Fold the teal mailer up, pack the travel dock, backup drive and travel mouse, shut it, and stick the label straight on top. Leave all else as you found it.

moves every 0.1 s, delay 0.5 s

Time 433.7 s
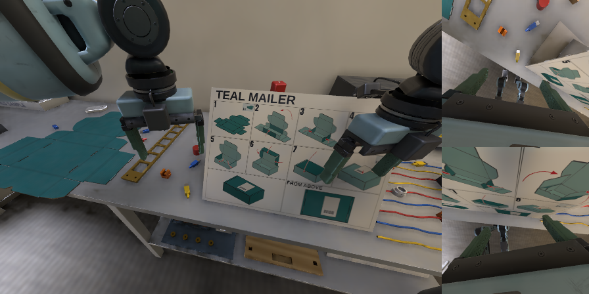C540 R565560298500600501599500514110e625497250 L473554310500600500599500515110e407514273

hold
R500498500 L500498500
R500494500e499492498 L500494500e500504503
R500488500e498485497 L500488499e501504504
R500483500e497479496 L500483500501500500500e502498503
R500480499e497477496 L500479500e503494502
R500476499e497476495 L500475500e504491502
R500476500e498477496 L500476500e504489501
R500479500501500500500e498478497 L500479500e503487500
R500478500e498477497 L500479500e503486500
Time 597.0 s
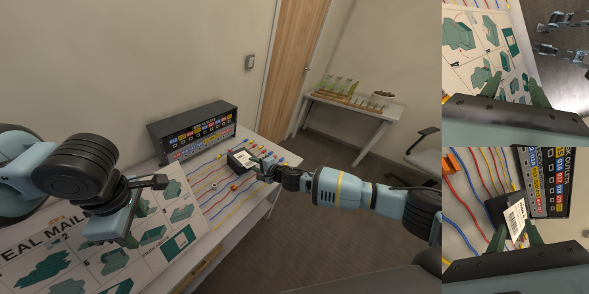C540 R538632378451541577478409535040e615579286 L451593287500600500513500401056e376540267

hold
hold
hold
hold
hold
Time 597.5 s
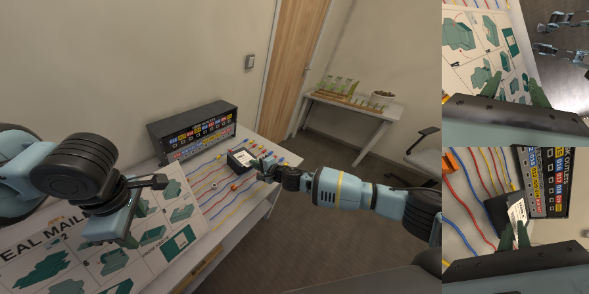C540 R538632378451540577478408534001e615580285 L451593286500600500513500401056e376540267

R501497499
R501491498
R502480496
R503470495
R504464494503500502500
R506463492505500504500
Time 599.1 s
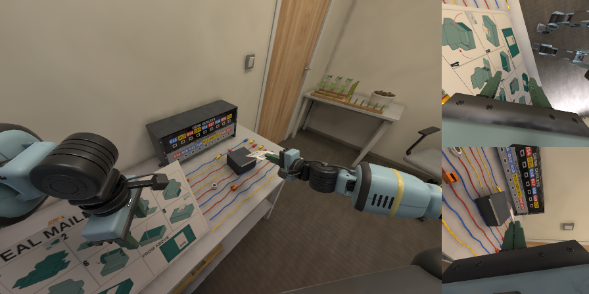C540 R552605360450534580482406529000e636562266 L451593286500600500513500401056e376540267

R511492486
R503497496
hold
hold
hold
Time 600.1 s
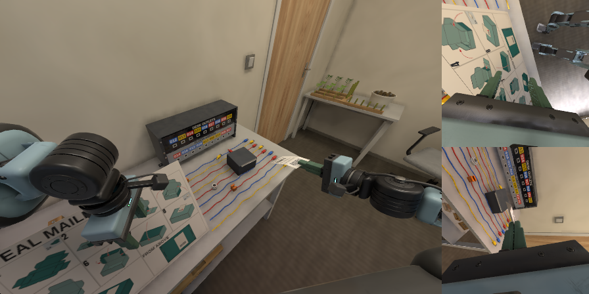C540 R568593339450534579482406529000e645548242 L451593286500600500513500401056e376540267

R500500500
hold
hold
B499502501
B497505502
B495507503
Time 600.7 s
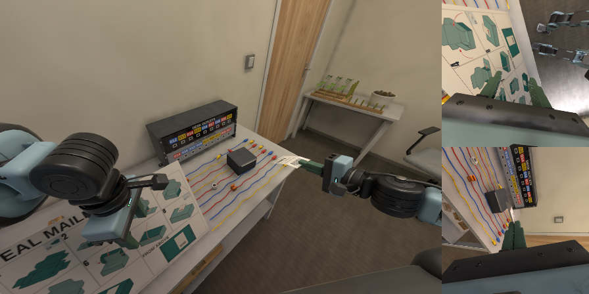C540 R568592339450534579482406529000e645548242 L451593286500600500513500401056e376540267

B494509503
B493511504
B492513505
B490516506
B489518507
B488520508
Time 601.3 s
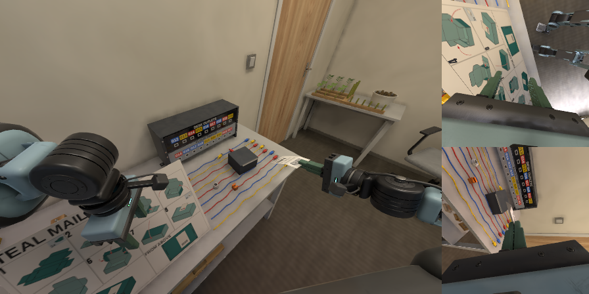C540 R568593339450534579482406529000e644548241 L451593286500600500513500401056e376540266

B486522509
B485523509
B484525510
B483527511
B481529511
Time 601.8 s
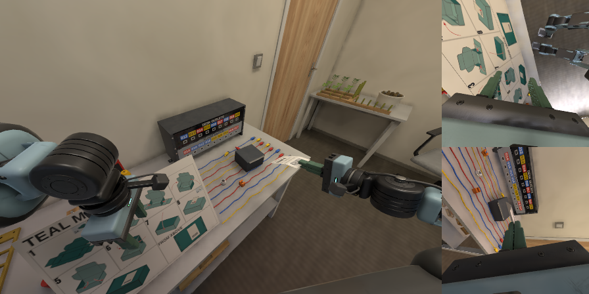C540 R568592339450534579482406529000e643548241 L451593286500600500513500401056e375540266

B480530512
B480532512
B479533513
B478534513
B477536514
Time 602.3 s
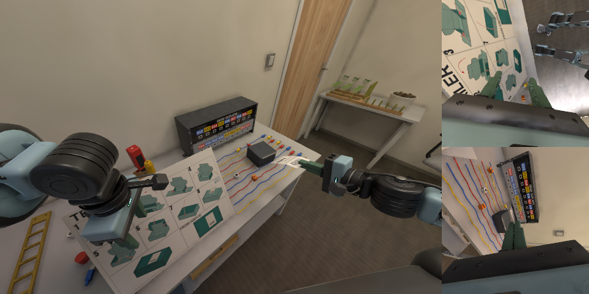C540 R568593339450534579482406529000e643548241 L451593286500600500513500401056e374540265

B476537515
B476537515
B476538515
B475539515
B474539516
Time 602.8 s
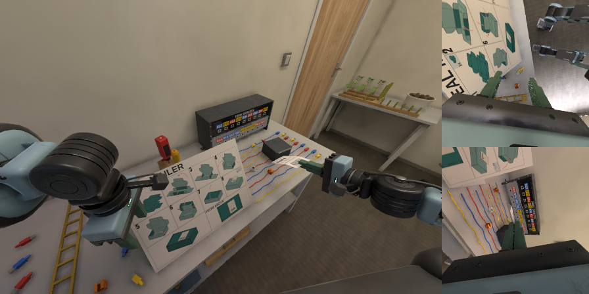C540 R568593339450534579482406529000e643548241 L451593286500600500513500401056e374540264

B474540516
B474540516
B474540515
B474540516
B474540516
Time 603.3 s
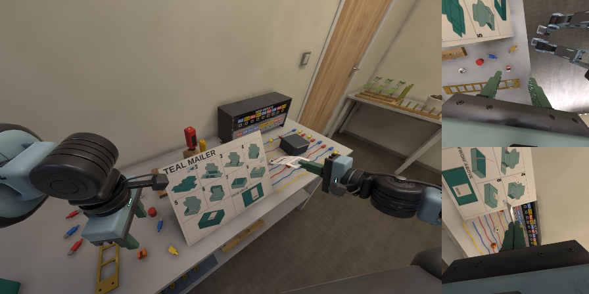C540 R568593339450534579482406529000e642548241 L451593286500600500513500401056e374540264

B475540516
B475540515
B475539515
B475538515
B476538515
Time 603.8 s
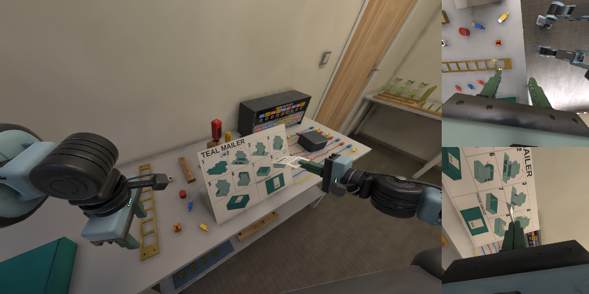C540 R568593339450534579482406529000e642548241 L451593286500600500513500401056e374540264

B476537515
B477536514
B478535514
B478534513
B479532513
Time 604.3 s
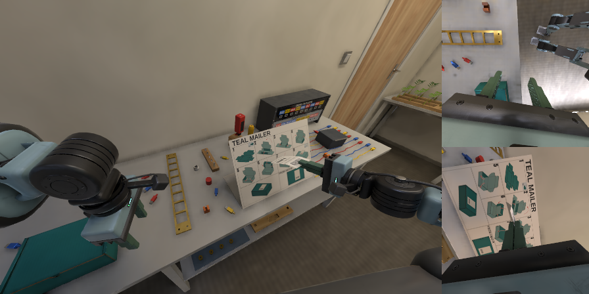C540 R568592339450534580482406529000e643548241 L451593286500600500513500401056e374540265

B480530512
B481529511
B483528511
B484526510
B485524509
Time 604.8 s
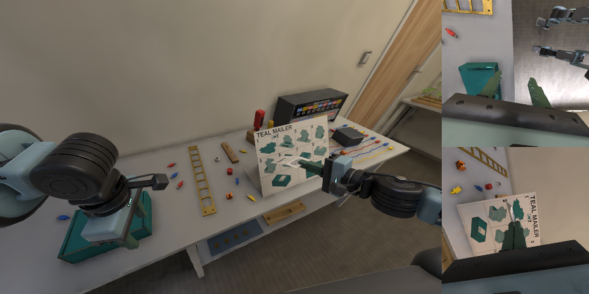C540 R568592339450534579482406529000e643548241 L451593286500600500513500401056e374540265

B486522509
B487520508
B488518507
B490516506
B491514506
